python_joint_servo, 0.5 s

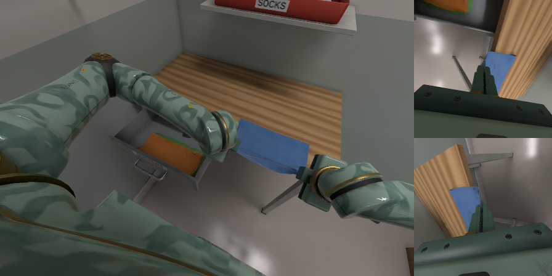R joints 85 42 -97 137 75 -111 44, 428 -142 881, 51 -1 -86, -86 3 -51, 3. L joints 86 33 -97 131 78 -111 44, 435 96 882, 50 -2 -86, 86 -3 51, 2. Torso joints 278. Base. Head 26 54. Camera 156 31 1302, 52 25 -81, 44 -90 0
right.servo_j([1.476, 0.730, -1.688, 2.386, 1.312, -1.937, 0.773])
right.gripper.move(0.003)
left.servo_j([1.509, 0.576, -1.700, 2.294, 1.353, -1.932, 0.767])
left.gripper.move(0.002)
torso.move(0.278)
base.move(0.000, 0.000, 0.000)
head.move(0.450, 0.949)

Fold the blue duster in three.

right.servo_j([1.573, 0.721, -1.574, 2.162, 1.581, -1.822, 0.491])
right.gripper.move(0.004)
left.servo_j([1.588, 0.554, -1.584, 2.056, 1.601, -1.825, 0.486])
left.gripper.move(0.003)
